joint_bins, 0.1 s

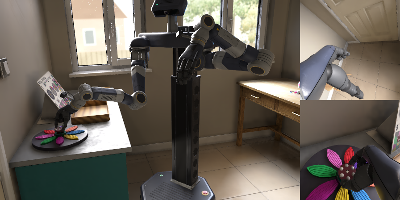R joints -28 44 49 75 -61 -71 79, 616 -329 64, 43 0 -90, 0 -100 0, 30, tips 15 15 125, 15 74 125, 7 44 64, -10 42 57, -22 41 52. L joints 80 95 -47 116 91 -97 37, 395 299 343, 0 0 -100, -100 0 0, 96, tips 15 12 123, 21 -106 124, 4 -106 125, -13 -107 122, -28 -104 102. Torso joints 555. Base. Camera 1259 787 547, -75 -59 -28, -61 79 -4

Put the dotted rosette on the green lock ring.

128 127 128 128 128 129 129 39 128 128 128 128 128 128 128 128 128 128 128 128 128 128 128 128 128 128 128 128 128 128 255 128 128 128 128 128 128 128 128 128 128 128 128 128 128 128 128 128 128 128
